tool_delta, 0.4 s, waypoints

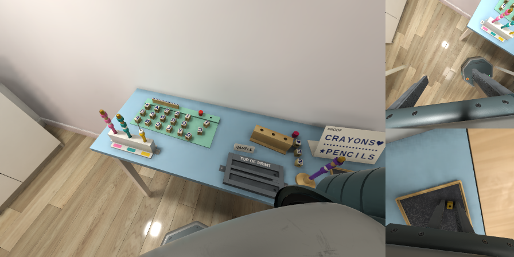R 866 630 57, 0 100 0, -64 0 -77, 28. L -557 261 117, 0 100 0, 94 0 35, 128. Base. Camera 651, 0 80 60, 100 0 0

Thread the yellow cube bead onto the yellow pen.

R500500500500500500484 L501499500500500500500 B500500500
